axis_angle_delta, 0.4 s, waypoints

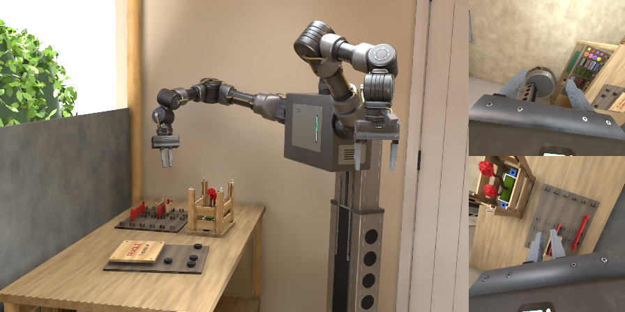R 570 -379 240, 1 34 -94, 100 -4 0, 16. L 280 611 383, -1 0 -100, 89 -46 0, 80. Base. Camera 1182 1769 618, -39 -91 -15, -92 39 2

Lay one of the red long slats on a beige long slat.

right position: 9.0 -6.6 -11.9; rotation: 0.13 -0.04 -0.99 28.6
left position: 0.0 0.0 0.0; rotation: -0.68 -0.11 0.73 0.1
